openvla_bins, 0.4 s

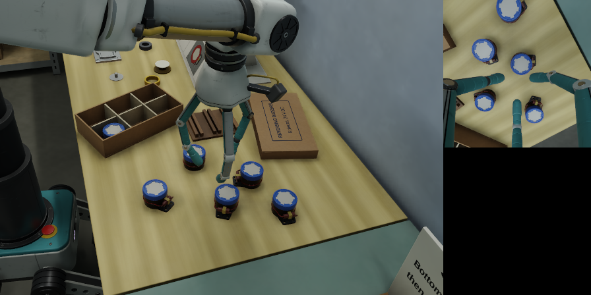R -9 29 786, -7 75 66, -72 42 -55, 47, tips 0 -30 200, 26 15 199, -26 15 199. Base. Camera 624, 6 -75 -66

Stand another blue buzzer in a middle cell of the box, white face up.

135 137 129 128 124 126 69 128 128 128 128 128 128 128 128 128 128 128 128
